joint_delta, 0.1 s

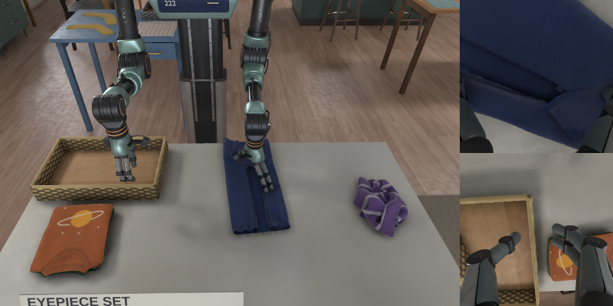R joints 15 -5 87 -2 -102 1, 500 -194 152, 0 5 -100, 100 0 0, 47, tips 0 -33 146, 12 32 147, -12 32 146. L joints -6 -6 84 -6 -78 31, 371 201 2, 0 0 -100, -86 -51 0, 126, tips 0 102 126, 12 -103 128, -12 -102 129. Torso joints 901. Base. Camera 1240 109 872, -75 1 -66, 1 100 0

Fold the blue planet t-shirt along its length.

R500500501500500500501t500500500i500500500m500500500 L495498524498481497500t500500500i500501501m500499499 B500500500
